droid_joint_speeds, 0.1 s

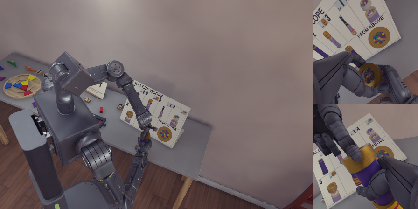R joints 7 26 -44 87 -6 5 109, 474 -11 855, 18 95 -26, 98 -17 4, 11, tips 14 17 103, 17 45 103, 4 37 101, -10 42 101, -21 53 92. L joints 94 1 -123 90 76 -70 129, 465 -38 919, -24 -15 -96, -79 -54 28, 53, tips 13 -6 105, 20 -73 105, 5 -70 105, -8 -34 49, -18 -34 44. Torso joints 806. Base. Camera -148 -701 2128, 49 49 -72, 80 -59 14

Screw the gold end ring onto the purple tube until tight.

[0.00, -0.01, -0.01, -0.05, 0.08, 0.03, -0.09, 1.00, 0.000, 0.000, 0.000, 0.000, 0.000, 0.000, 0.000, 0.000, 0.000, 0.000, 0.000, 0.000, 0.000, 0.000, 0.000, -0.36, 0.51, 0.40, 0.16, -0.61, 0.44, -2.21, 0.52, 0.000, 0.000, 0.000, 0.000, 0.000, 0.000, 0.000, 0.000, 0.000, 0.000, 0.000, 0.000, 0.000, 0.000, 0.000, 0.010, 0.000, 0.000, 0.00]
